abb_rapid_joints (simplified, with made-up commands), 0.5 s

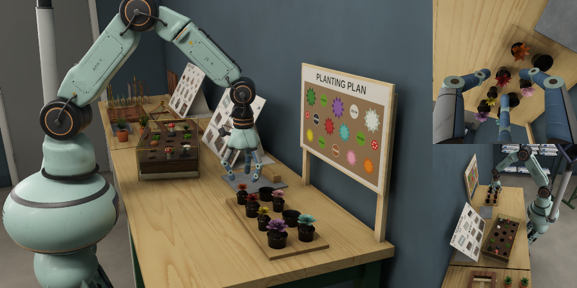R joints 21 31 101 3 44 -19, 473 -180 133, 0 1 -100, 100 -6 0, 58, tips 0 -37 147, 32 18 147, -32 19 146. Torso joints 317. Base. Camera 60 -1293 626, 27 91 -32, 95 -30 -4
MoveAbsJ [20.8,31.3,100.8,2.7,44.1,-19.4], v10, fine, tool0;
g_MoveTo 58.1;
Set_thumb [0.0,-37.1,147.0];
Set_index [31.9,18.4,146.5];
Set_middle [-32.2,18.7,146.4];
Set_torso [317.1];
Set_base [0.0,0.0,0.0];

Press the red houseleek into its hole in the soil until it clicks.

MoveAbsJ [23.9,34.9,96.7,2.5,44.4,-22.3], v80, fine, tool0;
g_MoveTo 57.9;
Set_index [32.1,18.3,146.1];
Set_middle [-31.8,19.1,146.4];
Set_base [-0.1,0.0,0.0];
